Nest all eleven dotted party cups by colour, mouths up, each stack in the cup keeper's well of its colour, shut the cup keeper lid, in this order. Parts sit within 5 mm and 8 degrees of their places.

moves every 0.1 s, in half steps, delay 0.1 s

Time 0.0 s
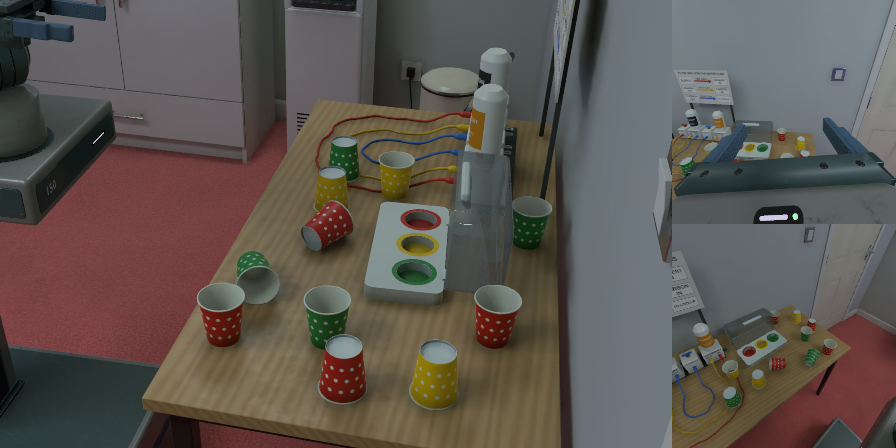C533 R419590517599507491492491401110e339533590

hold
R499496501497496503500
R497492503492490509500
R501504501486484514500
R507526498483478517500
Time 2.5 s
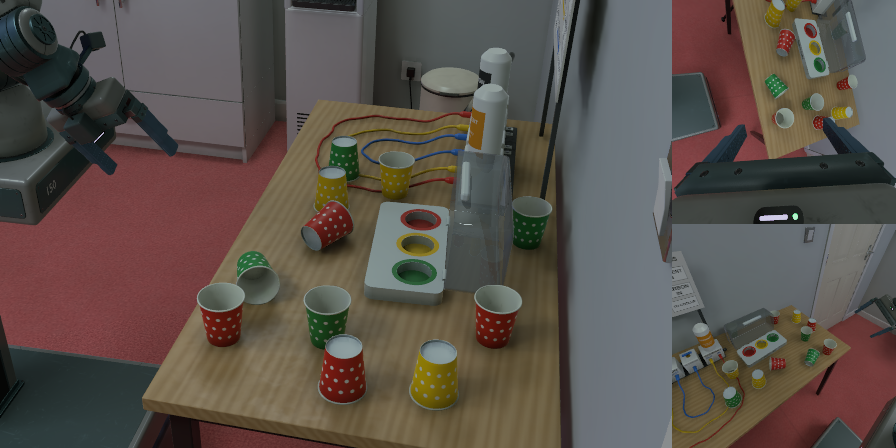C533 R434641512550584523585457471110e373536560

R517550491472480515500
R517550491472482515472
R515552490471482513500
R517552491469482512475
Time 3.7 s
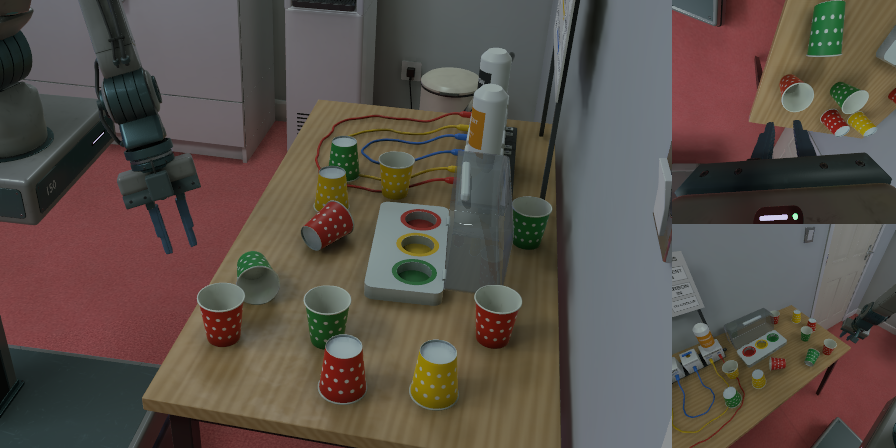C533 R446675506527592473594481530026e397545557

R514524494484494502500
R507510498
hold
hold
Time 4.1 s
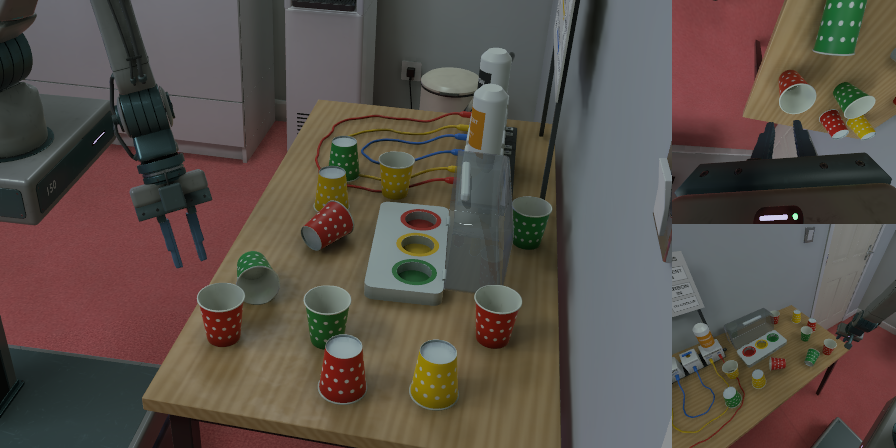C533 R448679505527590465593485535026e402549554

hold
hold
R500516497
R498534496499500499500
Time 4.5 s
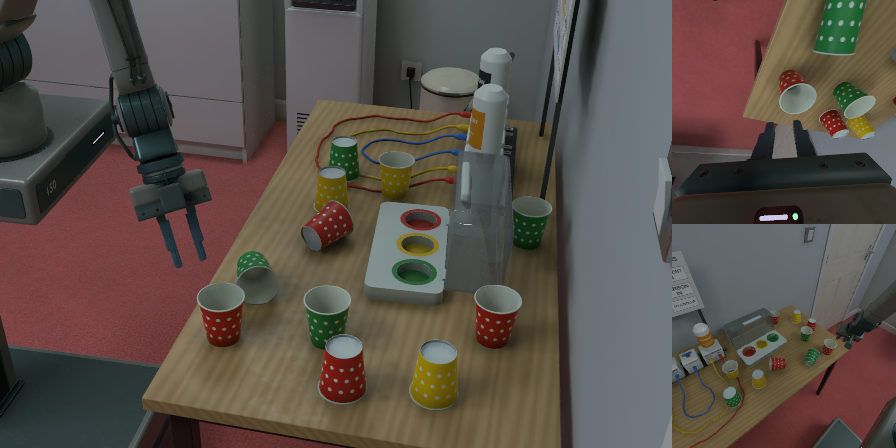C533 R448680505527590465593485535026e402549554

R503548491
R507552490
R511554491
R512552490
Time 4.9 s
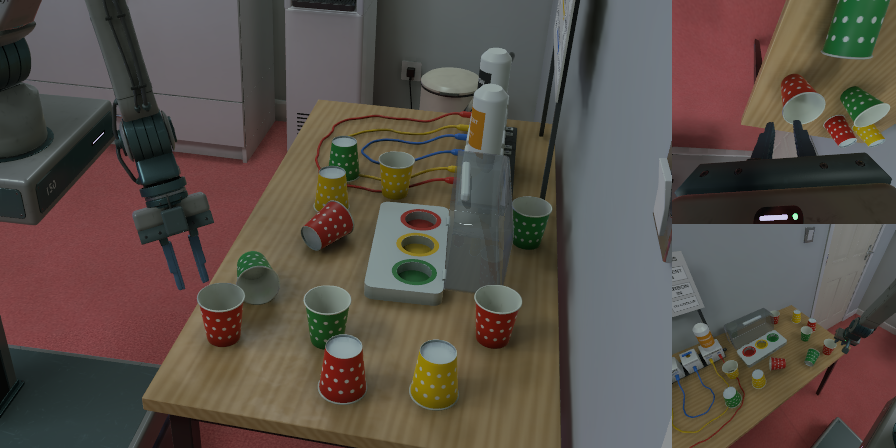C533 R449690503527590465593485535026e405554545

R510540490
R506526494
R501512499
hold
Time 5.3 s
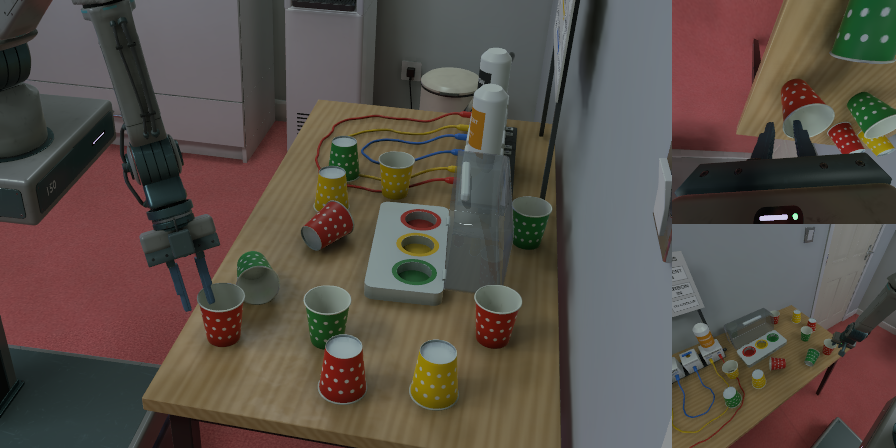C533 R451698502527590465593485535026e409561538

hold
R500498500500500500474
hold
hold
hold
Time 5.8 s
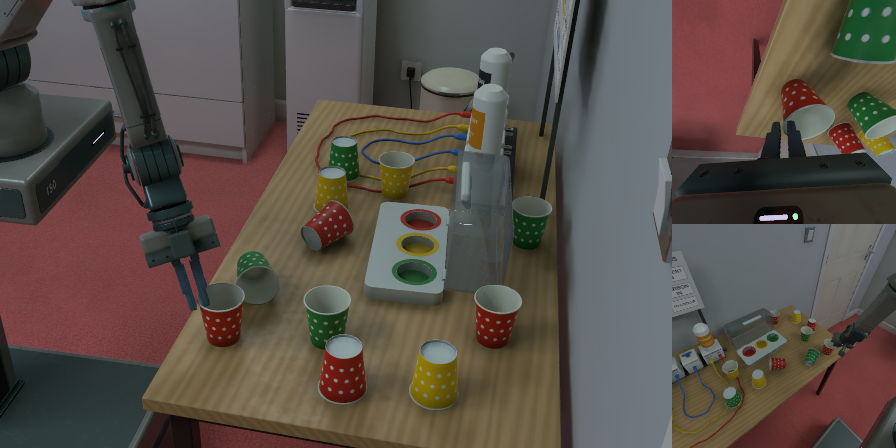C533 R451698502528590465593485535004e409561538

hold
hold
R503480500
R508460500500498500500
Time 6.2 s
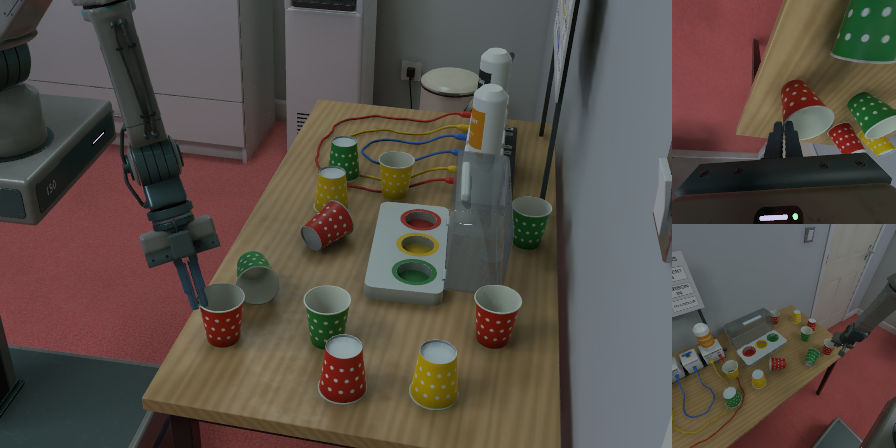C533 R451698502527590465593485535004e408560539

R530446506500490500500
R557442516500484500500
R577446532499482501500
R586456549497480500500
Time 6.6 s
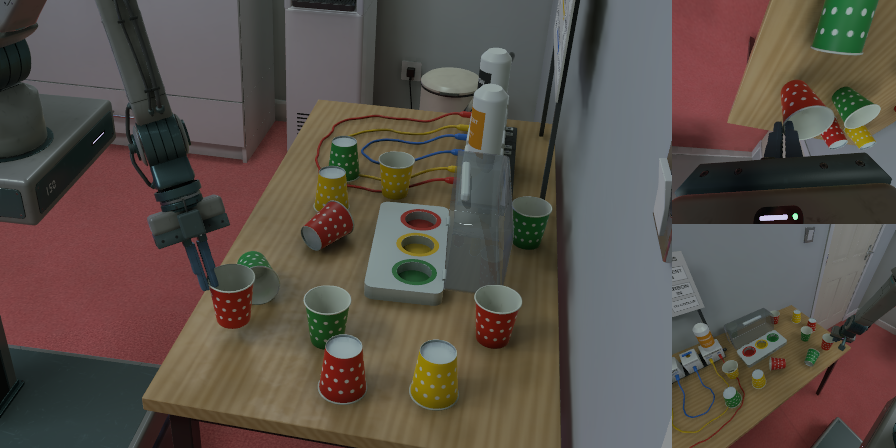C533 R457688503530589467590485540004e408556547

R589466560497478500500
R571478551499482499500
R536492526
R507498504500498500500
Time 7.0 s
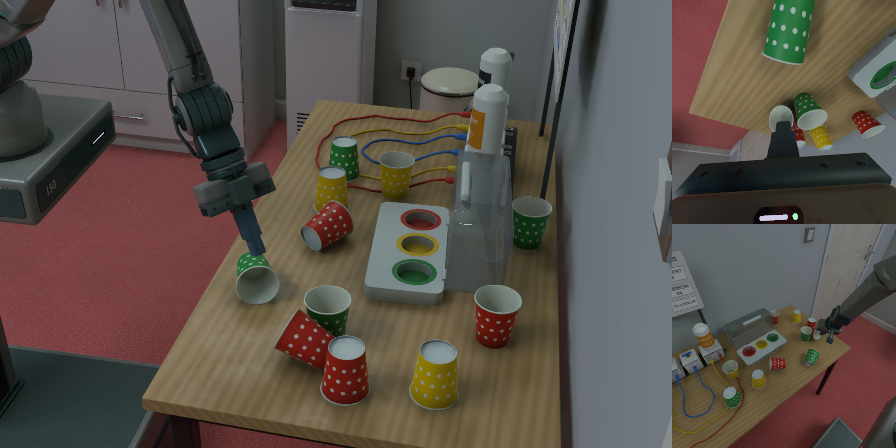C533 R475680514535589470583485554000e414555563

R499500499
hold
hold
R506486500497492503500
